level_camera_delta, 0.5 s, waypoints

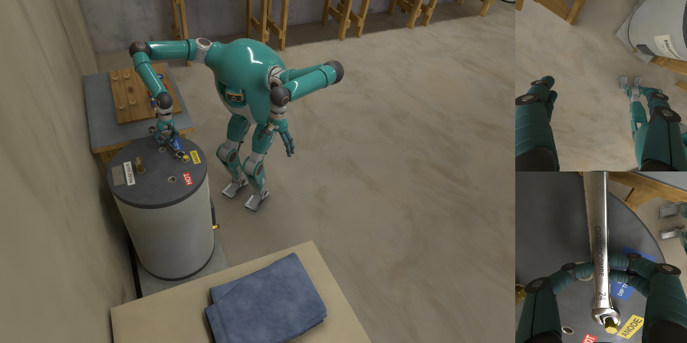R -414 1188 1307, -12 99 -8, 73 14 67, 18, tips 0 -18 131, 12 17 131, -12 17 130. L 102 972 1070, 0 100 0, -83 0 56, 126, tips 0 75 145, 12 -74 147, -12 -74 147. Base. Camera 2001, 2 73 69, 100 -3 0

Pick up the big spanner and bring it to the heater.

R506499497500500500485t500514489i500491496m500488493 L500500500
